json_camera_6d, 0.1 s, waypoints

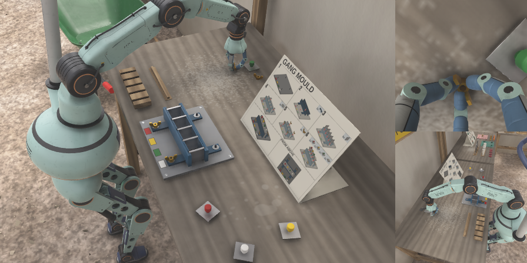R 161 -288 1802, 0 72 70, 55 58 -60, 10, tips 0 -12 146, 13 8 146, -11 6 146. Base. Camera 1076, 0 -71 -70
{"arm": {"position": [0.161, -0.288, 1.802], "rotation": [0.833, -0.387, 0.394, 0.553, 0.582, -0.597], "gripper": 0.010, "thumb": [0.000, -0.012, 0.146], "index": [0.013, 0.008, 0.146], "middle": [-0.011, 0.006, 0.146]}, "base": [0.000, 0.000, 0.000]}

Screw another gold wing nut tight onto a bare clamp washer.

{"arm": {"position": [0.156, -0.291, 1.784], "rotation": [0.828, -0.392, 0.402, 0.561, 0.579, -0.592], "gripper": 0.000, "thumb": [0.000, 0.001, 0.140], "index": [-0.004, -0.002, 0.137], "middle": [0.004, -0.003, 0.137]}, "base": [0.000, 0.000, 0.000]}
